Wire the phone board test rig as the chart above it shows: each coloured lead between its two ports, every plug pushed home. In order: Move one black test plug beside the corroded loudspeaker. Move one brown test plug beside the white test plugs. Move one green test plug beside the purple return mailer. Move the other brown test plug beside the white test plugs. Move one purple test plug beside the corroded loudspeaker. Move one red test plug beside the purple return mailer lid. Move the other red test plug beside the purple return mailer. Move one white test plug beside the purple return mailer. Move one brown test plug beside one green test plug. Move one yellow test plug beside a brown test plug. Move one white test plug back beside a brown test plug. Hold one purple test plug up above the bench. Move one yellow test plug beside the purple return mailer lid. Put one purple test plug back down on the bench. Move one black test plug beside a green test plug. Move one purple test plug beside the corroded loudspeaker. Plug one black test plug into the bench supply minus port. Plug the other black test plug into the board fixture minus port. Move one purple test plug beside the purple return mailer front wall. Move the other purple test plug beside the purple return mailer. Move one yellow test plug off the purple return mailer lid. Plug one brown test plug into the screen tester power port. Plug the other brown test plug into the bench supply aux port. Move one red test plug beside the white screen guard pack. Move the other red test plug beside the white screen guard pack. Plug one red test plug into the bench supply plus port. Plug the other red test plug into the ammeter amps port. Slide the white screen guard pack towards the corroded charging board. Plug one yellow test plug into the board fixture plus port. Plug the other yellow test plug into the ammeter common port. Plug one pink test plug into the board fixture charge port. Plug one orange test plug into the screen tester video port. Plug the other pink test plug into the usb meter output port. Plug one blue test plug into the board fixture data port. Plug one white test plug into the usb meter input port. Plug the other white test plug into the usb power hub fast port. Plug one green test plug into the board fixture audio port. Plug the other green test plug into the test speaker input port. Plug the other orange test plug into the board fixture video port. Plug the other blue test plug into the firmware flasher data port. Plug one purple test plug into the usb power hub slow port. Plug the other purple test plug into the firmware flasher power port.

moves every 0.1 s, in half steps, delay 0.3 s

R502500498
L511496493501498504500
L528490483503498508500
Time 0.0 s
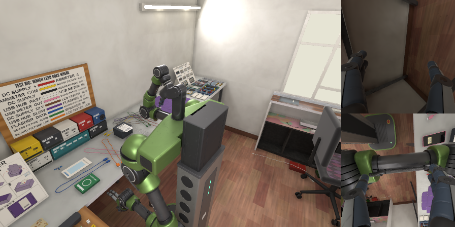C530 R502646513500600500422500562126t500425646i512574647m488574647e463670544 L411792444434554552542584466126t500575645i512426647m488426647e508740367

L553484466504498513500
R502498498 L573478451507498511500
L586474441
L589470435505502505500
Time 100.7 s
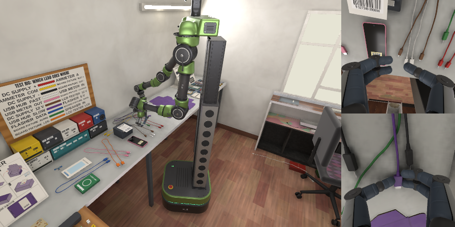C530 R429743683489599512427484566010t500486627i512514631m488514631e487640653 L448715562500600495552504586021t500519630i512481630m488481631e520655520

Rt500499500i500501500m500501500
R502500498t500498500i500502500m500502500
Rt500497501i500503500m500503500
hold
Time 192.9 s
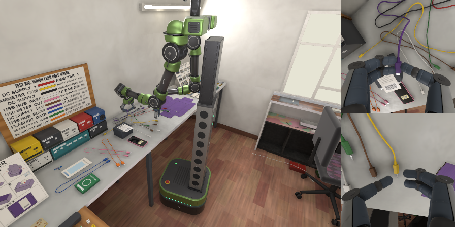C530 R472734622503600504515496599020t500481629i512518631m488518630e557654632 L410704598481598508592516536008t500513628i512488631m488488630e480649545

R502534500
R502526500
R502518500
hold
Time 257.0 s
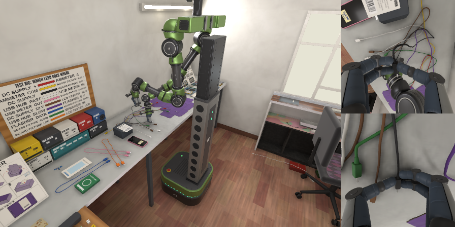C530 R455744617505600506470496595006t500488625i512511628m488511630e519641646 L429690601500600500441500581005t500506627i512483629m488485631e519654561

Rt500489506i500507503m500504501
R508506501t500488506i500507503
R508502501t500487507i500506504
R508500501m500500501
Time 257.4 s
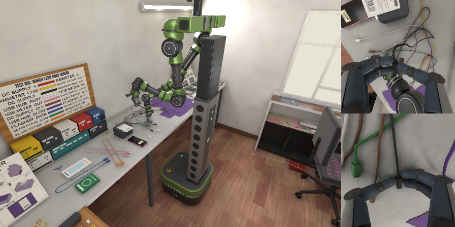C530 R455744618505600505470496595013t500486626i512516629m488518630e519641647 L429690602500600500441500581005t500506627i512483629m488485631e519654561

R508500501t500497503i500500501m500499500
Rt500504499i500496498m500496498
Rt500508496i500493496m500494497
R510504503502502500500
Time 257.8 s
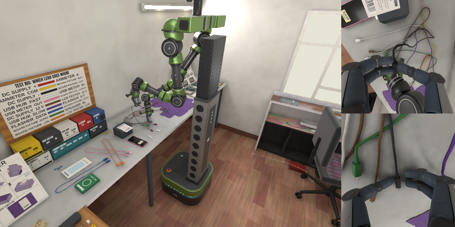C530 R455743618505600505470496595022t500481628i512521631m488521631e519641647 L429690602500600500441500581005t500506627i512483629m488485631e519654561

R510500503502508500500t500496502i500500501m500500501
R510502503500510500500
R508506503i500503502
R506510503500504500500t500495503
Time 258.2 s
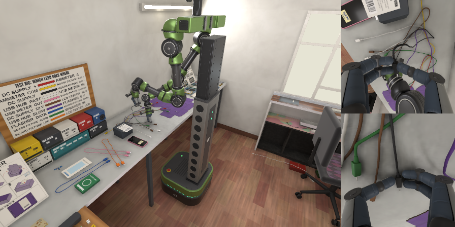C530 R456743618505600506470496595011t500487626i512515629m488516629e520642647 L429690601500600500441500581005t500506627i512483629m488485631e519654561

Rt500495504
Rt500494504i500502501
R506510503t500493505
Rt500492505i500503501
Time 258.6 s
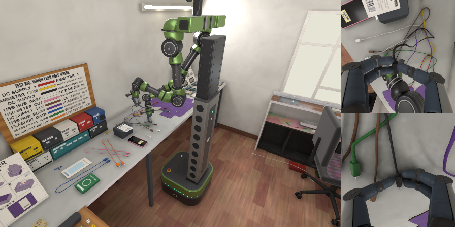C530 R456743618505600505475496597015t500484627i512516630m488518630e521643647 L429690602500600500441500581005t500506627i512483629m488485631e519654561

Rt500492506i500503502
Rt500498505i500498502m500496501
Rt500501503i500496501m500495500
Rt500502502
R506512503t500503502i500495500m500495500
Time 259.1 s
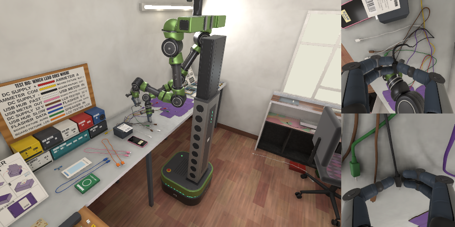C530 R456743618505600505475496597016t500484627i512517630m488518630e521643647 L429690602500600500441500581005t500506627i512483629m488485631e519654561

Ri500495500m500495500
Rt500497502m500495500
Rt500499501i500499500m500499499
Rt500502500i500498499m500497498
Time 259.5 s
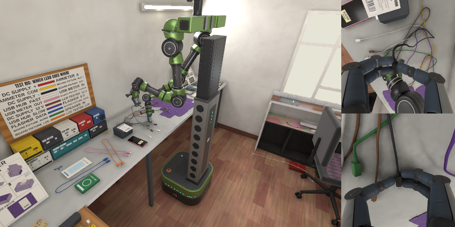C530 R456743618505600505475496597009t500486627i512514630m488513631e522643647 L429690601500600500441500581005t500506627i512483629m488485631e519654561

Rt500506498i500497498m500496497
hold
Rm500495497
Ri500496499
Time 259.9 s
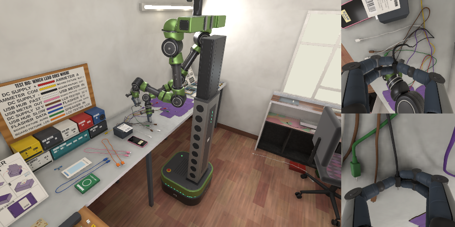C530 R456743618505600505475496597007t500487627i512512630m488511631e521643647 L429690602500600500441500581005t500506627i512483629m488485631e519654561

hold
hold
L504496497500512498500
L505494493501524494500
L508492487503536492500
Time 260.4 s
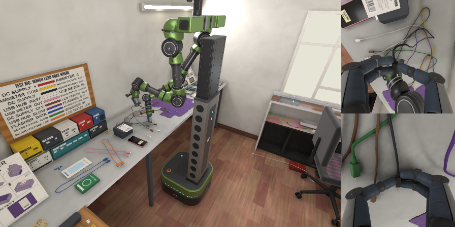C530 R456744618505600506475496597005t500488626i512512629m488511630e521643647 L429690601500600500441500581005t500506627i512483629m488485631e519654561

L510490483503540492500
L510490481501544492500
L511488479501546494500
R506500503 L513488479501548494500
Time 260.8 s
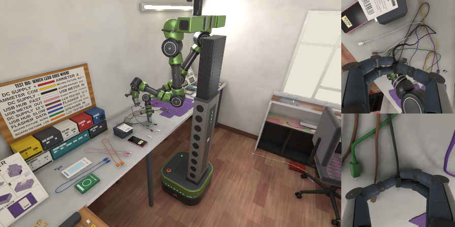C530 R456744618505600506475496597005t500488626i512512629m488511630e521643647 L430689600503600501452500588005t500506627i512483629m488485631e518654562

R506490503 L513488479501548494500
R506480503500498498500 L515488480501548496500
R505468505498496498500 L516488482501548496500
R503456506498490498500t500504499m500496498 L518488482498546500500
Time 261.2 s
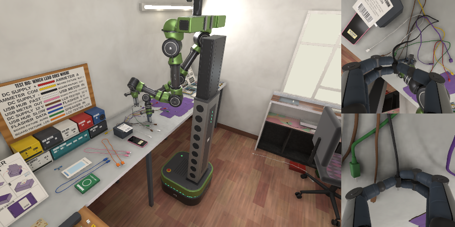C530 R456743618505600506475496597005t500488626i512511629m488511630e521643647 L431688597506600500477501597005t500506627i512483629m488485631e514655564

R502446512499484496500t500502500i500497499m500497499 L518488484498544502500
R498434516501476494500 L518488486497540508500
R497426522503468492500t500503499 L517490490498536512500
R499424526505462495500t500504498i500495498m500495498 L519492494498532516500
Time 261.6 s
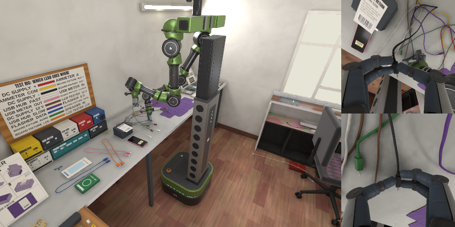C530 R457738619506600505472497596006t500488627i512512630m488511630e524644648 L433686594507600498503501600005t500506627i512483629m488485631e511655565

R506428531505458495500t500505497m500495497 L519492496495532520500
R512436534506458497500t500506497i500494497m500494497 L521492495493530523500
R514442534508458499500 L523492493491532525500
R510446532509458505500 L523490491487532526500
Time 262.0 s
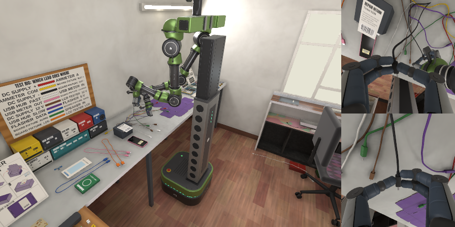C530 R456727622508599508455497589006t500488628i512512630m488511631e525645649 L436684592500600496523503597005t500506627i512483629m488485631e512655564

R506448529510460513500 L524490489485534526500
R497452526511462524500 L520492488483536526500
R491456525512464532500 L516492488481538526500
R490456527513462538500t500504498i500495497 L508492487477540525500
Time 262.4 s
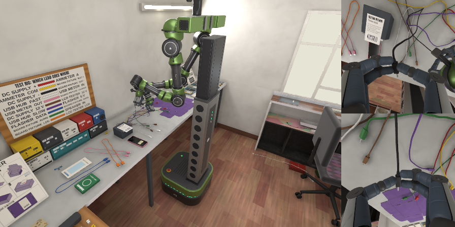C530 R458717628504599513435493576005t500488627i512512630m488511631e527646649 L438683591485599492539513591005t500506627i512483629m488485631e519654563

R494454529515460540500t500504499m500496498 L502492486474542527500
R502454534517454540500t500503499i500496498 L490492487472544527500
R505452539521450539500t500504498 L481492488470546526500
R511452544526444536500t500505497i500495497 L474492485466548526500
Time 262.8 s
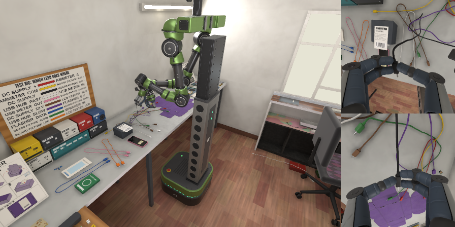C530 R455710632484597518424476560005t500488627i512512630m488511631e534649650 L440682588468594486554530579005t500506627i512483629m488485631e526652560

R512452546530440530500t500504498 L470492482462552525500
R512450550533438524500 L467492476461556523500
R511450552536436519500t500505498m500495498 L465492471459558521500
R509448552539436513500t500506497i500494497 L462492467456560516500
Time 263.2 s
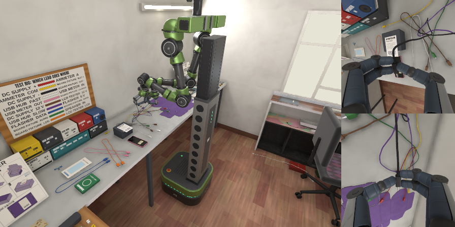C530 R455702638458588520418453532005t500488627i512512630m488511631e547653652 L436681586451585482566550556005t500506627i512483629m488485631e528652557

R509448552541436507500m500494497 L462490463452562512500
R508448549544438502500 L463490459451564508500
R506448549545440496500 L467488455451564502500
R504446547545442492500 L474488454450564496500
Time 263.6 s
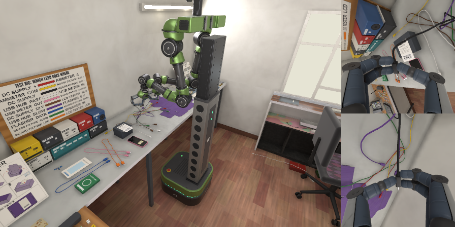C530 R456694647442579518419442492005t500489627i512512630m488511631e557654654 L429679581436574482572567519005t500506627i512483629m488485631e529651556

R504446545544446488500 L480486455451562492500
R505446541540452485500 L489486458453560488500
R505446537539456483500 L497484459456556484500
R504446535535460482500t500505498m500495498 L503484464458552482500
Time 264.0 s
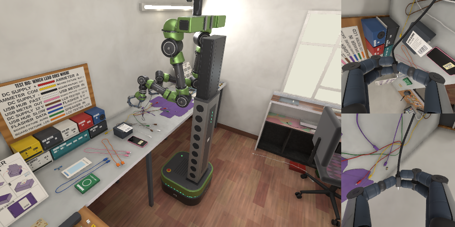C530 R457686655437576516428450452005t500489627i512512630m488511631e561655656 L423677574429570488570566474005t500506627i512483629m488485631e528652557

R504446533533462480500t500503498i500495497m500496498 L506484467460546481500
R504444531527466479500 L501484476464542481500
R504444529525468479500 L492484483466538482500
R505444527521470480500 L481484490470536482500
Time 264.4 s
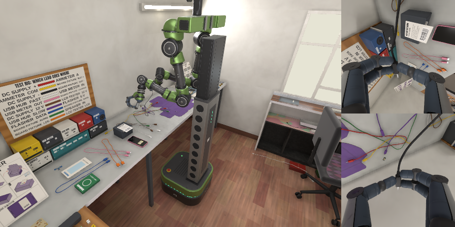C530 R457677661440578517440470426005t500489627i512512630m488511631e560655656 L422675568432573492561550438005t500506627i512483629m488485631e528652558

R505446525516470482500 L473484492472532482500
R505446525512472483500 L467486494474528483500
R505446525508474485500 L463490493476524483500
R507446523506476487500 L467500490478522479500
